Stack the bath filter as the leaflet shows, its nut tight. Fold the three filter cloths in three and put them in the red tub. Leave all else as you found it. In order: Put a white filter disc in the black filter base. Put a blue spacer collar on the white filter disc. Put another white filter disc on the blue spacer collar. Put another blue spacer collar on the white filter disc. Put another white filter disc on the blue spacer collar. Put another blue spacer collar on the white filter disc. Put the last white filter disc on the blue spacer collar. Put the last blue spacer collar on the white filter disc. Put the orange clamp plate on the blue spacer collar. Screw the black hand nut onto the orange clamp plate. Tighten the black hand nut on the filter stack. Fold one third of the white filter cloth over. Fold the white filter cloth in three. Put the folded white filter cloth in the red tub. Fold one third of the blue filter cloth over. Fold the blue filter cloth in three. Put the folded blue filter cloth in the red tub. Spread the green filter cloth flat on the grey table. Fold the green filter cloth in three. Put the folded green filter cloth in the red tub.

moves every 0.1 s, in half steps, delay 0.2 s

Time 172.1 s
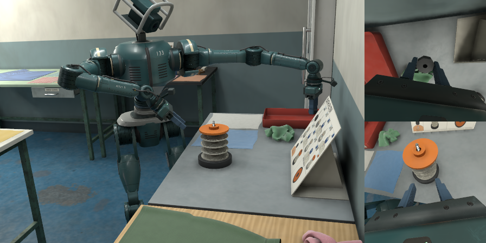C518 R495633643570571505507501400050e389568620 L645639688500600500443500418040e585575735

L414476517500494500500
L412474518499494503500
L410476519499496503500
L409476518499494503500
L409476518501494502500
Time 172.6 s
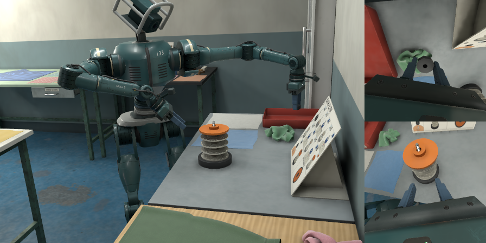C518 R495633643570571505507501400050e389568620 L624634693501600499447500415040e580572756

L412476514501494502500
L415478509501492502500e482502535
L416482494499486503500
L418486479499482503500
L420490461501478502500
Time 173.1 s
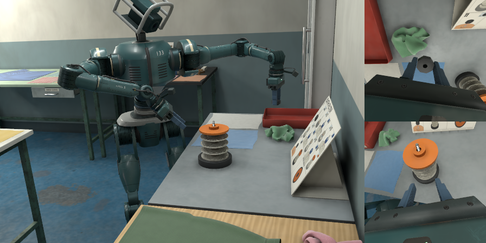C518 R495633643570571505507500400050e389568620 L601628696501600500453500412040e575571767

L423492450501474502500
L424492444499472503500
L425492446498472501500
L424494444498472501500
L425494446501472502500
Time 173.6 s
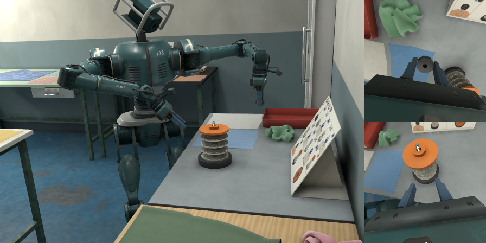C518 R495633643570571505507501400050e389568620 L583625687500600500471500404040e577571762

L424492444501472502500
L422492445498472501500
L423492447498472501500
L426492447499472503500
L426492447501474502500e510504411
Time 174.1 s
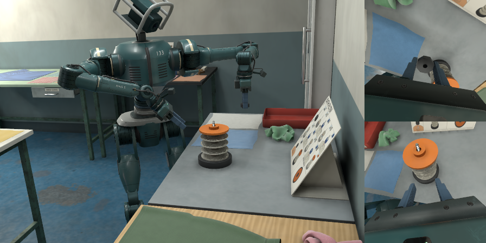C518 R495633643570571505507500400050e389568620 L561623671500600500498500400040e584573741

L424494444500472500500e504500402
R500500500 L425494446500472500500e498496404
L427494449498474501500e490500409
L435496454498480501500
L445500459498486501500
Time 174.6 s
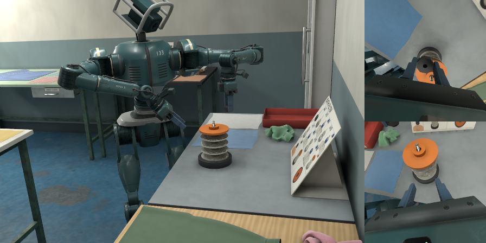C518 R495633643570571505506501400050e389568620 L542621657500600500522500403040e584574716

L454506465
L462510470
L469512477500500500500
L477512482
L486514490
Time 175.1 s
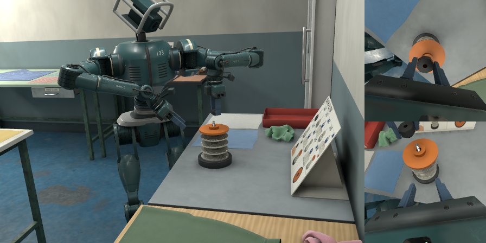C518 R495633643570571505507500400050e389568620 L530622648500600499530499405040e581575703

L494514494
L499512498
L500508500
hold
hold
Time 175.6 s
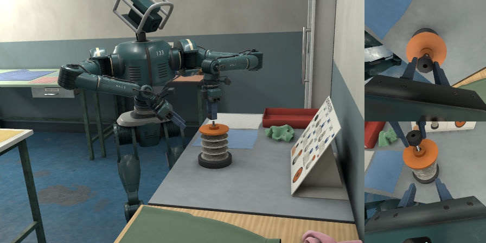C518 R495633643570571505507501400050e389568620 L526626646500600499531499405040e579577699

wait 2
L502500499
L503502498
L504502500
L504504500
L504502500502500499500
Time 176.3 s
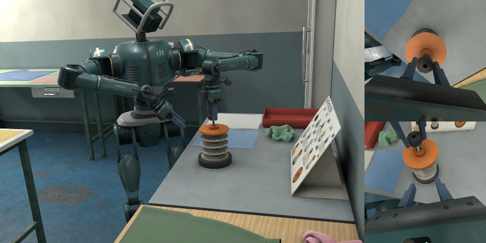C518 R495633643570571505507501400050e389568620 L527626646500600499531499405040e579577699

L504502500
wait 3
L500500500
L500502500
L500504500
L500504500
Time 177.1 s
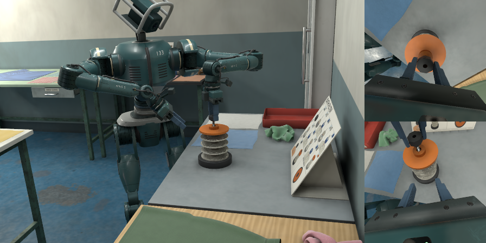C518 R495633643570571505507501400050e389568620 L528627645501600500531500405040e579577699

L500504500
L500504500
L500506500
hold
L500504500
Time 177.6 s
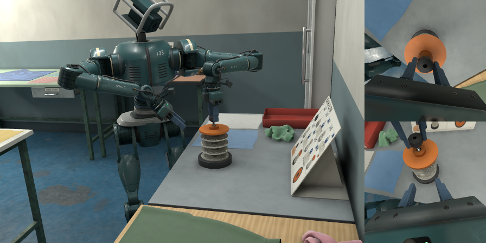C518 R495633643570571505507501400050e389568620 L528628645501600500531500405040e579577699

hold
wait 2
L500500500
L500502500
L500504500
L500504500
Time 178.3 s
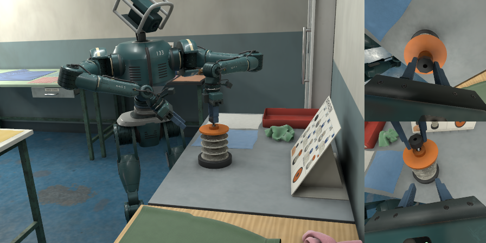C518 R495633643570571505507501400050e389568620 L528629645501600500531500405040e579578699

L500506500
L500506500
L500506500
L500506500
hold
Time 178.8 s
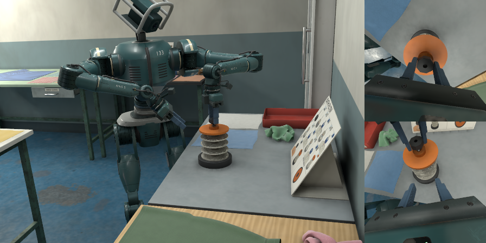C518 R495633643570571505507501400050e389568620 L528630645501600500531500405040e579578700

L500502500
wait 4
L500502500
hold
L500504500
hold
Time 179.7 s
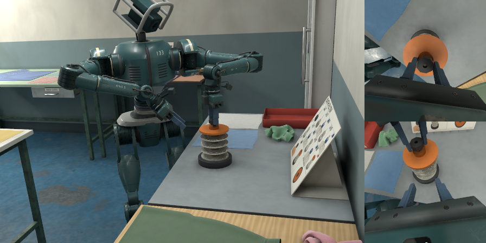C518 R495633643570571505507501400050e389568620 L528631645501600500531500405040e579579700

hold
hold
L501502502500514500500
L501502502500530500500
L501502502500550500500
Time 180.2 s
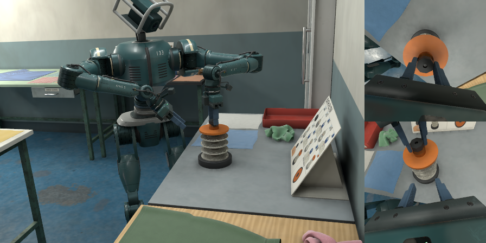C518 R495633643570571505507500400050e389568620 L527631645501600500530500405040e579579699

L501502502498564501500
L501502502498572501500e502492503
L501502502498574501500
L501502502498574501500
L501502502498574501500
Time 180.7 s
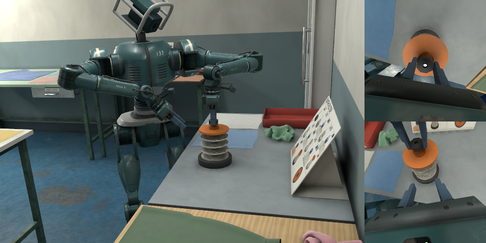C518 R495633643570571505507501400050e389568620 L527631645501600500473501404040e579578699

L501502502498572501500
L501502502498572501500
L501502502498574501500
L501502502498574501500
L501502502499574503500e499494503
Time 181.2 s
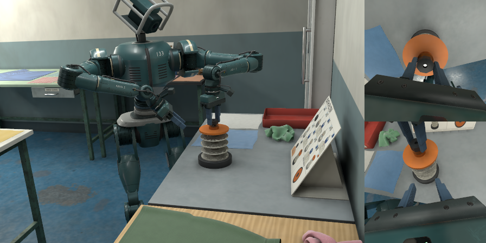C518 R495633643570571505507501400050e389568620 L527631645501600500420501440040e579578699

L501502502499574503500
L501502502499574503500
L501502502501572502500
L501502502501572502500
L504502502499572503500
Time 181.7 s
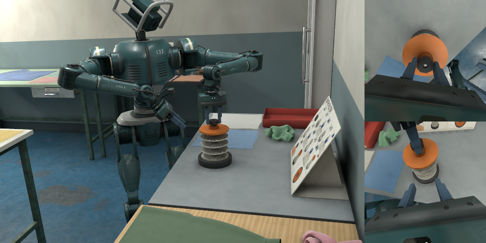C518 R495633643570571505507501400050e389568620 L527631645501600500400501495040e579578699

L504502502501574502500
L504502502501574502500
L503502501500574500500e500496500
L504502502500572500500
L504502502500572500500
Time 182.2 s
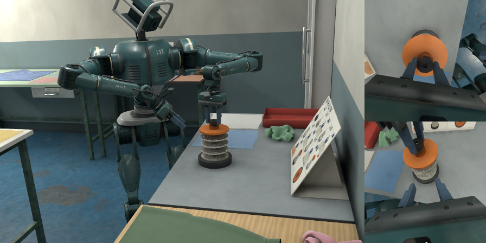C518 R495633643570571505507501400050e389568620 L527631645501600500422501562040e579578699

L504502502501570502500
L503502501500558500500
L503502501500542500500
L506502501500524500500
hold
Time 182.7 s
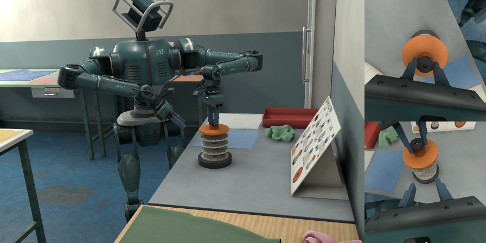C518 R495633643570571505507501400050e389568620 L527632645500600500465500594040e579578700

hold
L503502501502516499500
L503502501500534500500
L503502501500554500500
L503502501500568500500
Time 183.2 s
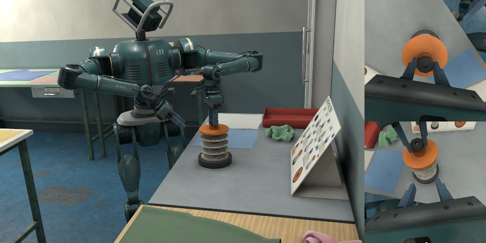C518 R495633643570571505507501400050e389568620 L527632645500600500481500598040e579578700

L503502501500576500500
L503502501500580500500
L503502501500578500500
L503502501500576500500e499494498
L502502499500562500500
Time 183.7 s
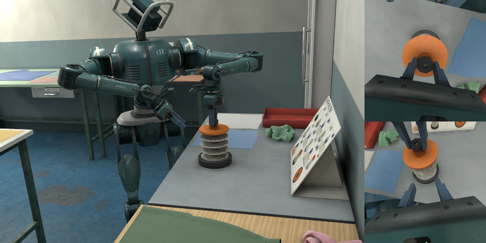C518 R495633643570571505507501400050e389568620 L527632646500600500539500592040e579578700

L502502499500546500500
L502502499500526500500
hold
hold
L502502499500516500500
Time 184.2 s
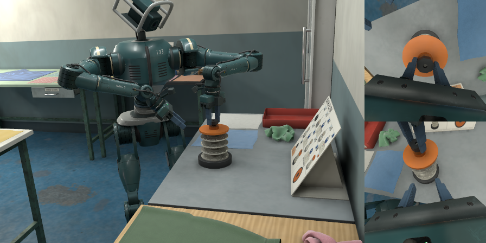C518 R495633643570571505507500400050e389568620 L527632646500600501573499568040e579577699

L502502499498536501500
L502502499498558501500
L502502499498574501500
L500502500498584501500
L500502500498586501500e501494502
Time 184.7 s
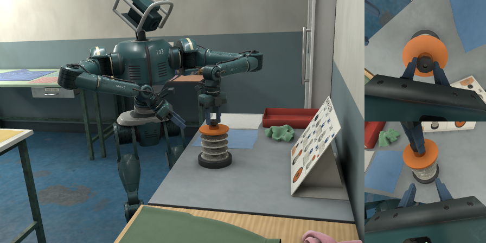C518 R495633643570571505507500400050e389568620 L527632646500600501593499536040e579577699

L500502500498586501500
L500502500498582501500
L500502500498568501500
L499502498498550501500
L499502498498528501500
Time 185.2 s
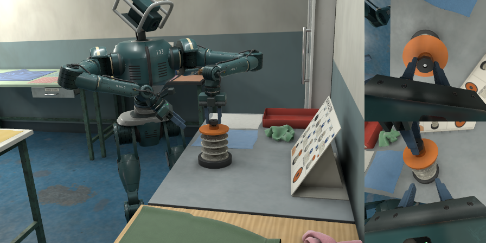C518 R495633643570571505507501400050e389568620 L527632646501600500594499466040e579577699

hold
hold
L500502500501498502514
hold
L499502498498500501500
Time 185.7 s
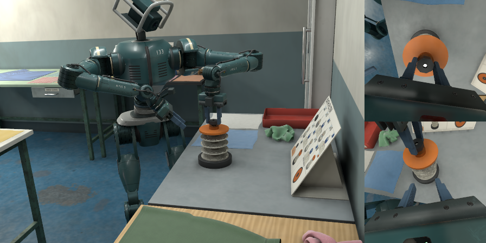C518 R495633643570571505507500400050e389568620 L527632646501600500589499454040e579577699

hold
L500500500500496500500
L500500500500478500500
L500500500500454500500
L500500500500426500500e500496500
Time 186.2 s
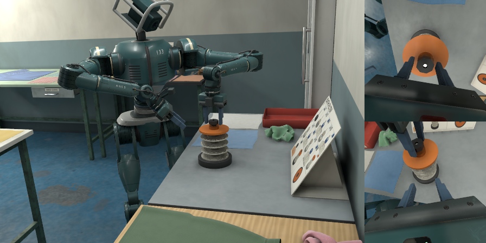C518 R495633643570571505507501400050e389568620 L527632645500600500590500457054e579577699

L500500500500404500500
L500500500500394500500
L500500500502392499500
L500500500503392501500
L500500500500392500500e500498500
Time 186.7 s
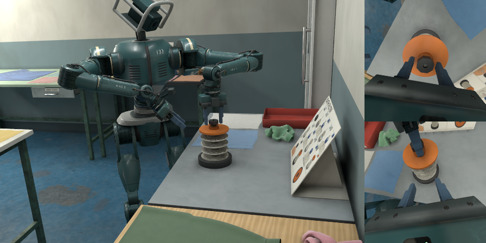C518 R495633643570571505507501400050e389568620 L527632646500600500595500531054e579577700

L500500500500392500500
L500500500500390500500
L500500500502390499500
L500500500502392499500
L500500500500392500500e500498500
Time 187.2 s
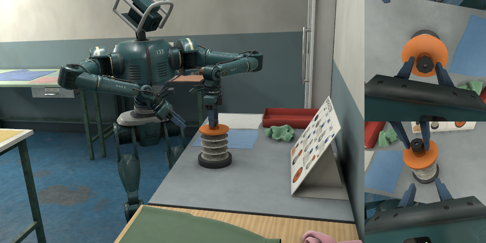C518 R495633643570571505507501400050e389568620 L527632646500600500517500598054e579578700

L500500500500392500500
L500500500500390500500
L500500500501392502500
L500500500501392502500e501498502
L500500500502390499500
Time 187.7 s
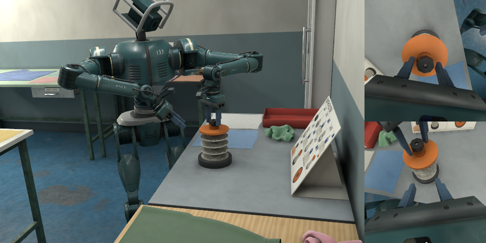C518 R495633643570571505507501400050e389568620 L527632645500600500435500576054e579578700

L500500500502392499500
L500500500500392500500
L501500502500390500500
L500500500500390500500e501500502
L500500500501392502500
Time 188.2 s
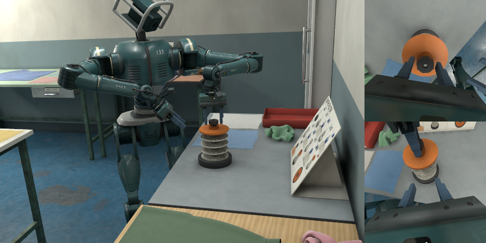C518 R495633643570571505507500400050e389568620 L527632646501600500402501478054e579579700

L500500500501392502500
L500500500502390499500
L500500500502390499500e498502497
L499500498500390500500
L500500500500394500500
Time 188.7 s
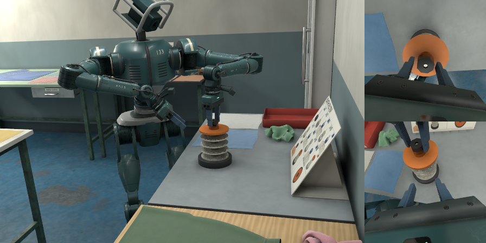C518 R495633643570571505507501400050e389568620 L527632645500600501464501407054e579580699

L498500501500414500500
L500500500500438500500e500496500
L500500500500466500500
L500500500500486500500
hold
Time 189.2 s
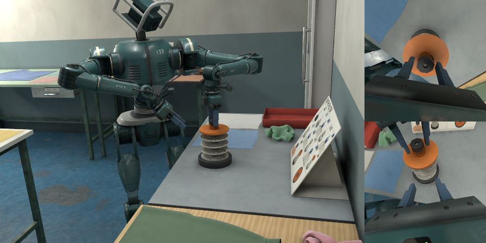C518 R495633643570571505507501400050e389568620 L527632645500600500530500405054e579580700

L500500500500500500460
L500500500500502500460
L500500500500502500460
L500500500500500500460
L500500500500500500490
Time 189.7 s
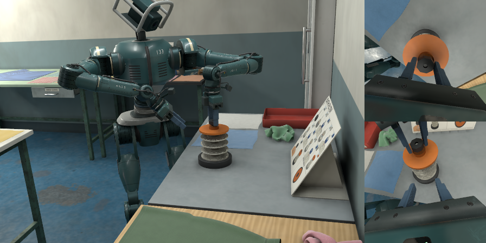C518 R495633643570571505507501400050e389568620 L527632645500600500531500405041e579580700

L500500500500500500490
L500500500500500500490
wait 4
L500500500500520500500
L500500500500544500500
L500500500500570500500
L500500500500590500500
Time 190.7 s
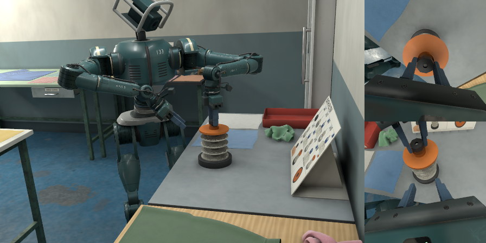C518 R495633643570571505507501400050e389568620 L527632645500600500522500402040e579580700

L500500500498600501500
L500500500498602501500e500494500
L500500500498602501500
L500500500498602501500
L500500500498602501500
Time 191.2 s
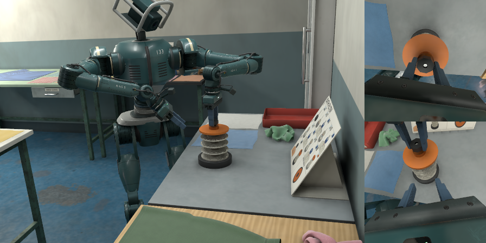C518 R495633643570571505507501400050e389568620 L527632645500600501443501418040e579580699

L500500500498602501500
L500500500498602501500e501494502
L500500500498604501500
L500500500499602503500
L500500500499602503500
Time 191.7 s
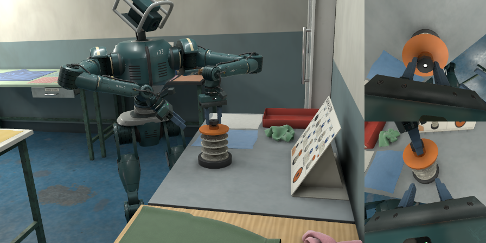C518 R495633643570571505507501400050e389568620 L527632645501600501400501495040e579579699

L500500500499602503500e502494503
L500500500499602503500
L500500500499602503500
L500500500499602503500
L500500500499602503500
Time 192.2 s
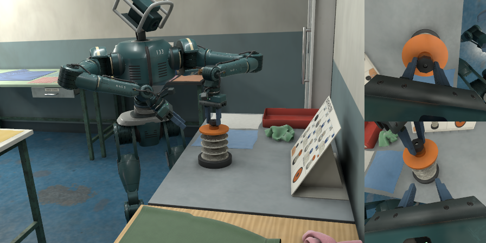C518 R495633643570571505507501400050e389568620 L527632645501600500436501576040e579578699

L500500500501600502500e500496500
L500500500500602500500
L500500500500602500500
L500500500500602500500
L500500500500602500500e499496498
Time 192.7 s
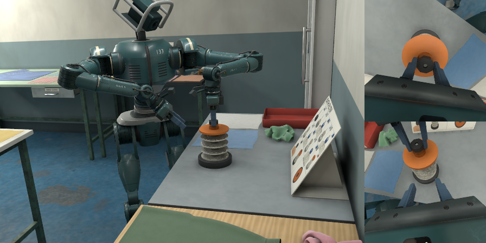C518 R495633643570571505507500400050e389568620 L527632645500600500521500598040e579578700

L500500500500600500500
L500500500500602500500
L500500500500462500500
hold
hold
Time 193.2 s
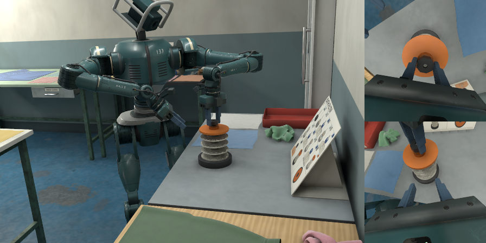C518 R495633643570571505507501400050e389568620 L527632645500600500587499549040e579578699

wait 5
R500508500 L500508500
R500516500 L500516500e500516500
R500524500 L500524500e500524500
hold
R500492500 L500500500500500500516
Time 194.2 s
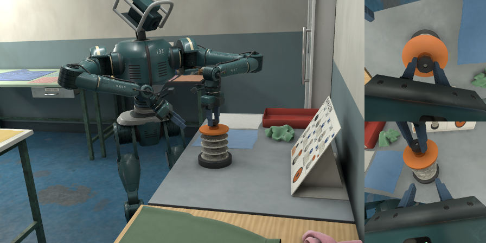C518 R495633643570571505507500400050e389569620 L527632645500600500563500577040e579579700

hold
hold
hold
hold
hold
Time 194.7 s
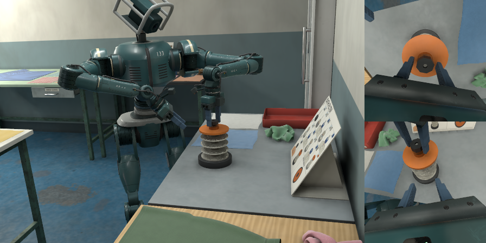C518 R495633643570571505506501400050e389568620 L527632646500600500563500577056e579581700

hold
hold
hold
L500498500
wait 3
R500498500
Re500498500 L501498502e500504500
R500498500e498500501 Le500510500
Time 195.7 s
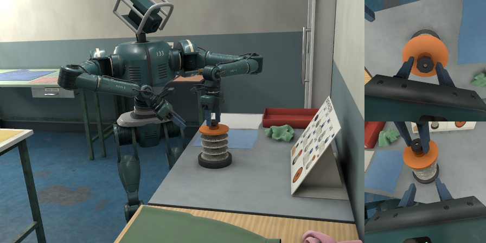C518 R495633643570571505507501400050e389568620 L527632645500600500563500577056e579580700

Re498502504 Le501516497
Re496504505 Le499520498
Re496504505 Le500520496
R500498500e498504504 L499498498e500518496
Re497506502 L499500498e500514496
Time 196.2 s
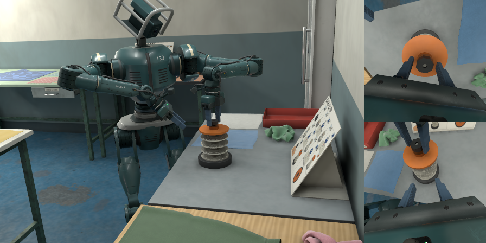C518 R495633643570571505506500400050e388569621 L527632646501600500563500577056e579585699

R500502500 Le498510497
Re500502500 Le500504500
hold
R500500500
hold
hold
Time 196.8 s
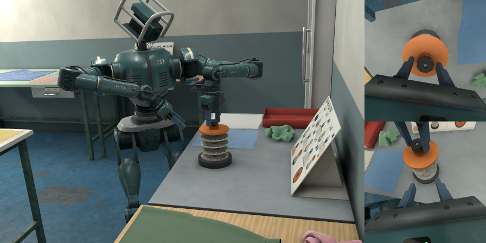C518 R495633643570571505506500400050e388570621 L527632646500600500563500577056e579587699

Le499492498
Le503476501
L500500500e499462503
Le499456503
Le500460504
Le497458502
